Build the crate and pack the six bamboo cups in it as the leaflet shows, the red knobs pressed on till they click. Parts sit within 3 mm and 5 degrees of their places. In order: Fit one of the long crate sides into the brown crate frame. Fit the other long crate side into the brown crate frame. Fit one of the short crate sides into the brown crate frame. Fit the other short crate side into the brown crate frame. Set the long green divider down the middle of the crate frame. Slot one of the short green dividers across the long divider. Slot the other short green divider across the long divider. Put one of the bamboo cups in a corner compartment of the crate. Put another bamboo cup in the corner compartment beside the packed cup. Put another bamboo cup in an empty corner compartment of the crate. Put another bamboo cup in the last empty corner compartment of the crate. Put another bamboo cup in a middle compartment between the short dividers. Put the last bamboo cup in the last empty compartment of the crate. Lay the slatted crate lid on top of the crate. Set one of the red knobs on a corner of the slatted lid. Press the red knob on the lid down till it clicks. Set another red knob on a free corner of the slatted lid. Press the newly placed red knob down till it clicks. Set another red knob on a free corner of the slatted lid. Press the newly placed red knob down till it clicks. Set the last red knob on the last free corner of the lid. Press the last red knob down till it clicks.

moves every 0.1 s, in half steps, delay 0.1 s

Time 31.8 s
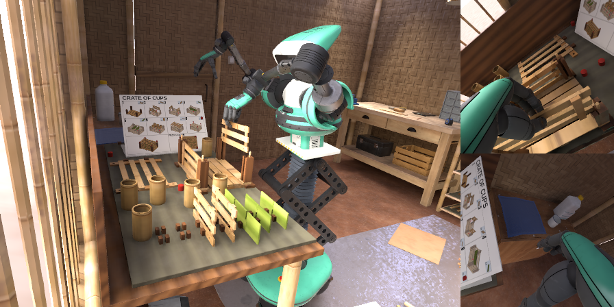C518 R472532662500600500404500528096t515488623i521606624m504606625r487607622l472604602e539537708 L510573558498600507591499542001t516460624i521444623m504443626r490460566l479461559e563505487

L502520494508500506500
L504522492510500505500
L503522490510500505500
L506532492508500504500
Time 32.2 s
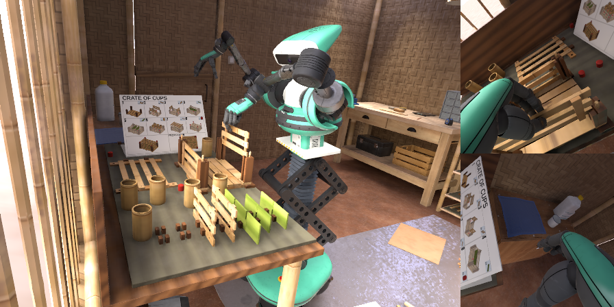C518 R472532662500600500404500528096t515488623i521606624m504606625r487607622l472604602e539536708 L510577558494599513591500542001t516460624i521444623m504443626r490460566l479461559e564508484

L504544494
L502554498
L500558498500500500500e482526499
L502558500
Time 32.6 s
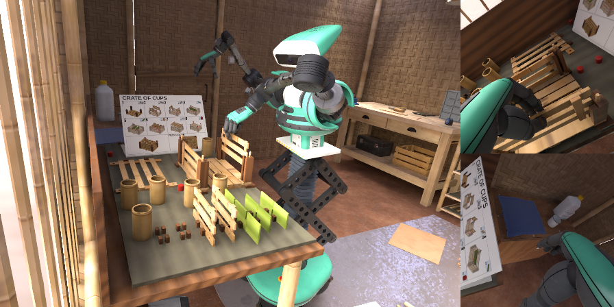C518 R472532662500600500404500528096t515488623i521606624m504606625r487607622l472604602e539536708 L511586557493599516591500542001t516460624i521444623m504443626r490460566l479461559e564512482

L502554500
L500540500
L500526500
L500518500
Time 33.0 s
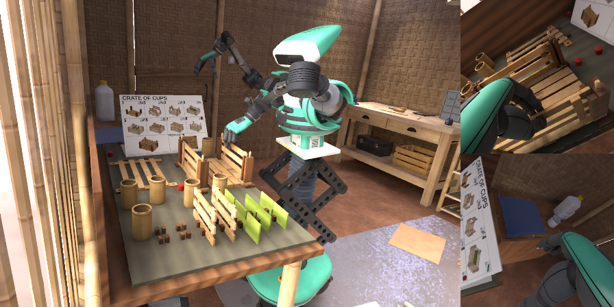C518 R472532662500600500404500528096t515488623i521606624m504606625r487607622l472604602e539536708 L511595557493598516591500542001t516460624i521444623m504443626r490460566l479461559e559517483

L500514500
L500510500
hold
hold
Lt499498499i500504498m500501499
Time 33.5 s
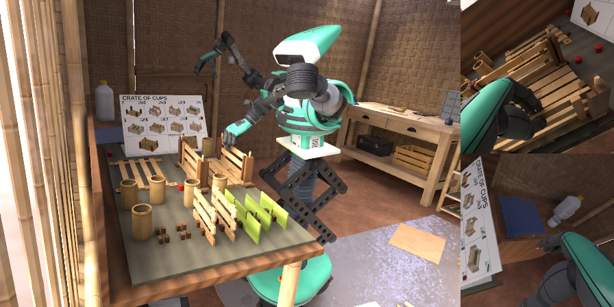C518 R472532662500600500404500528096t515488623i521606624m504606625r487607622l472604602e539536708 L511597557493598516591500542001t516460624i521444623m504443626r490460566l479461559e558518483

Lt500501500i500501500m500501500
Li500499500m500499500
L500502500t500501500i500498500m500498500
Li500497500m500497500
L500498500t500502500i500497500m500497500
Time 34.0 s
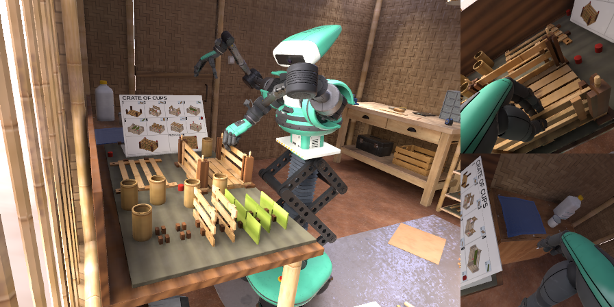C518 R472532662500600500404500528096t515488623i521606624m504606625r487607622l472604602e539536708 L511597557493599516591500542005t516462625i522442623m504442626r490460566l479461559e558518483

L500488500t500510500i500489502m500492500
L502472500i501490502m501493500
L502454500m502495499
L500444500i502499500
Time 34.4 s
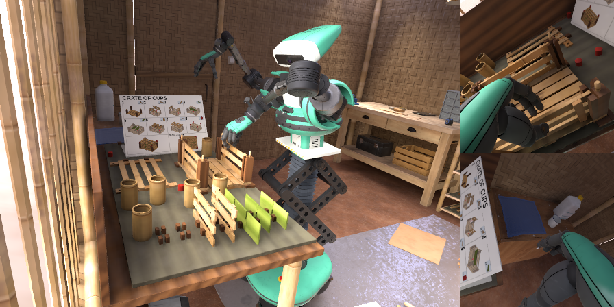C518 R472532662500600500404500528096t515488623i521606624m504606625r487607622l472604602e539536708 L511593557493599516591500542022t515471625i522432625m505434626r490460566l479461559e560517483

L500452500i501501500
L500468500i501503500
L500486500
Li500501500e504502496
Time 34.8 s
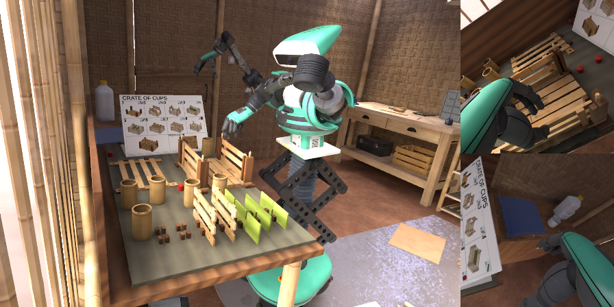C518 R472532662500600500404500528096t515488623i521606624m504606625r487607622l472604602e539536708 L511584557493598516591500542024t515472625i524433625m506434625r490460566l479461559e564512482

hold
hold
hold
B504506504
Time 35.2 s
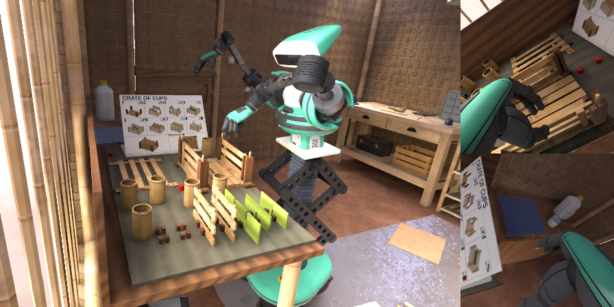C518 R472532662500600500404500528096t515488623i521606624m504606625r487607622l472604602e539536708 L511584557493598516591500542024t515472625i523434625m506434625r490460566l479461559e564512482

B512517511
B520530519
B527540525
B531547530
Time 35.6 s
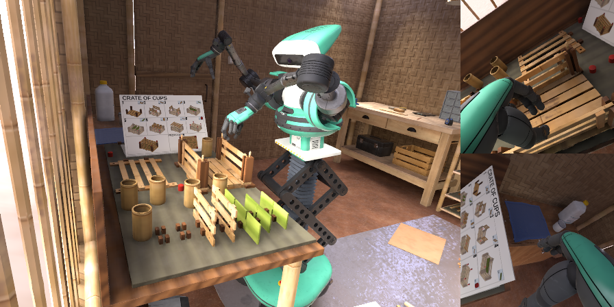C518 R467533649500600499403500525096t515488623i521606624m504606625r487607622l472604602e534536699 L510583545492599515589500545024t515472625i523434625m506434625r490460566l479461559e565512474

B534551533
B534552533
B532549531
B528543527
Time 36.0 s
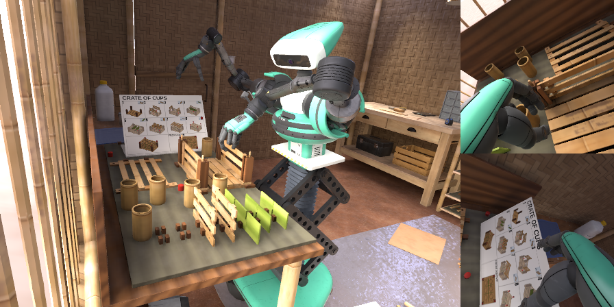C518 R456532610500600500401500516096t515488623i521606624m504606625r487607622l472604602e518536669 L508584511491598515585500553024t515472625i523434625m506434625r490460566l479461559e570512447

B522534522
L502500506 B515522515
B507510507
hold
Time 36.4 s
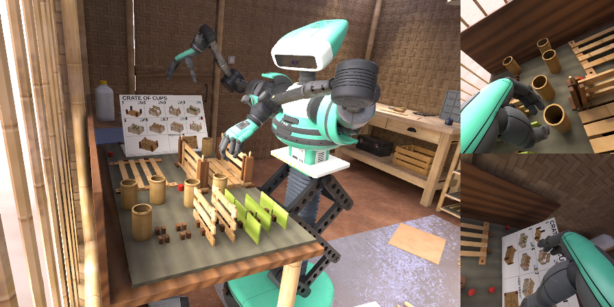C518 R451532586500600501400500510096t515488623i521606624m504606625r487607622l472604602e509536646 L509584490490598515581499558024t515472625i523434625m506434625r490460566l479461559e575512428

hold
hold
hold
hold
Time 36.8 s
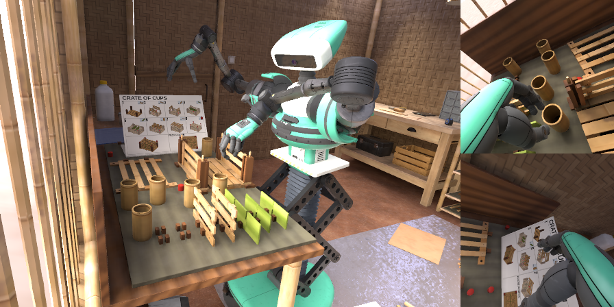C518 R451532589500600500400500510096t515488623i521606624m504606625r487607622l472604602e508536646 L509583492490599514581500558024t515472625i523434625m506434625r490460566l479461559e575512428

L500488494
L499472488498502500500
L498476462496506498500
L494492430494508496500
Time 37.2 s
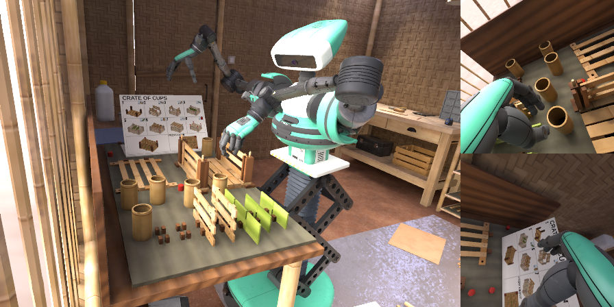C518 R451532588500600500400500510096t515488623i521606624m504606625r487607622l472604602e508536645 L509580489490599513582500557024t515472625i523434625m506434625r490460566l479461559e577511427

L490514398492510494500
L489532378490514495500e580548464
L489542370488516495500e576552470
L491542372486514495500e567532482
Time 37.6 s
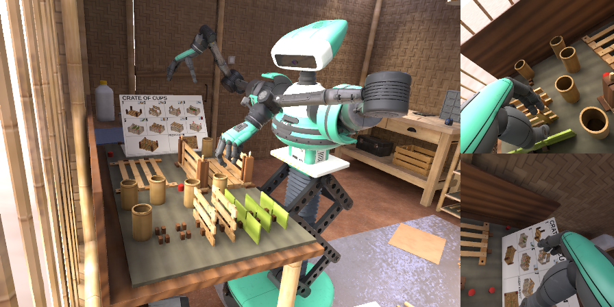C518 R451532587500600500400500510096t515488623i521606624m504606625r487607622l472604602e508536645 L507583467495600508587500550024t515472625i523434625m506434625r490460566l479461559e592517421

L492540388488512497500e550514493
L493538412490510497500e534516494
L495536446492506498500
L499532474
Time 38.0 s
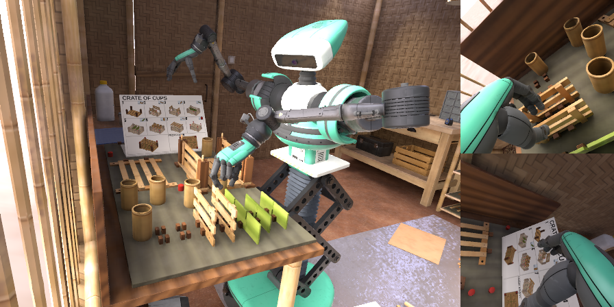C518 R451532588500600500400500510096t515488623i521606624m504606625r487607622l472604602e508536645 L505591446499600501591501542024t515472625i523434625m506434625r490460566l479461559e603523418

L498518492
L500508500500500500500
hold
hold
hold
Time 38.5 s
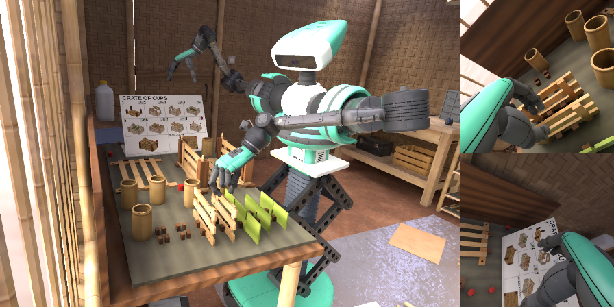C518 R451532588500600500400500510096t515488623i521606624m504606625r487607622l472604602e508537645 L505594444499600500591501542024t515472625i523434625m506434625r490460566l479461559e603525417

hold
hold
L500502502
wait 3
L500520504
L500534506e490494501
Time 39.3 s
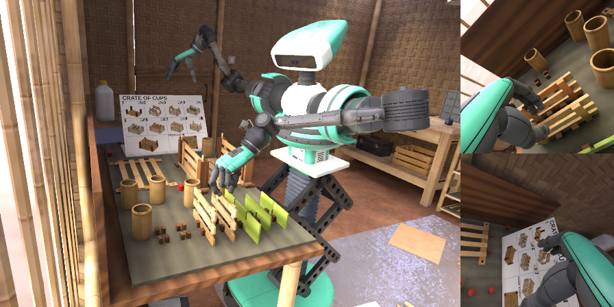C518 R451532588500600500400500510096t515488623i521606624m504606625r487607622l472604602e508537645 L505595444498600500591501542024t515472625i523434625m506434625r490460566l479461559e603525417

L500540504e484492503
L500534500e488492503
L500524500e494500500
hold
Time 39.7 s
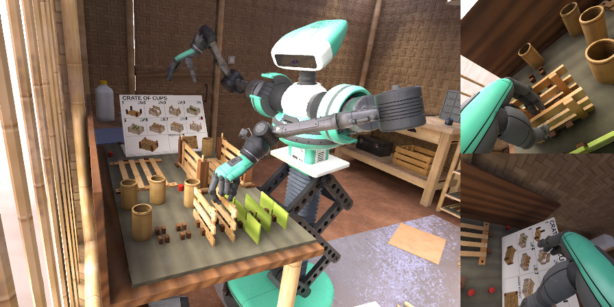C518 R451532588500600500400500510096t515488623i521606624m504606625r487607622l472604602e508536645 L505602445499600500591501542024t515472625i523434625m506434625r490460566l479461559e600524418

hold
hold
Lt500491499i498504500m498504500
Lt500490500i498508498m498504501
Lt500490500i499508498m498504501
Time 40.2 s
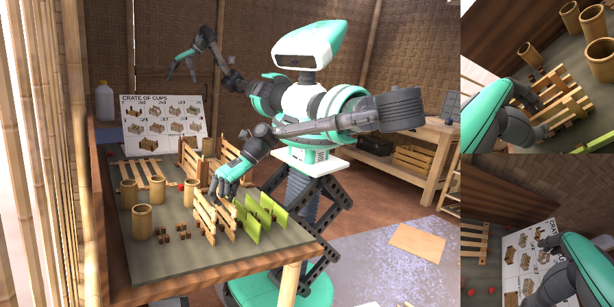C518 R451532588500600500400500510096t515488623i521606624m504606625r487607622l472604602e508536645 L505602445499600500591501542018t515469624i522436625m505436625r490460566l479461559e599525417

Lt501491499i499508498m499504501
Li499508497m500505500
Lt501494498i499508497m500505500
Lt501491497i500508497m500506499
